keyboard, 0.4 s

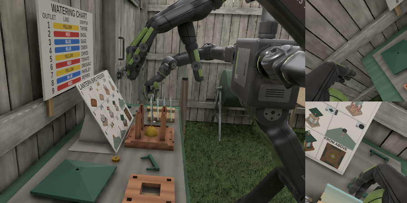R 8 328 1273, 6 97 -22, -99 8 9, 15, tips 15 31 125, 24 62 126, 6 61 125, -10 40 66, -21 39 59. L 27 62 427, 0 100 0, 100 0 -8, 96, tips 15 12 123, 21 -106 124, 4 -106 125, -13 -107 122, -28 -104 102. Base. Camera 1271, 1 26 97, 100 -4 0

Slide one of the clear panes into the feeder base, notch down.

R> x15 thumb 0 9 0 index 0 -10 0 middle 0 -10 0
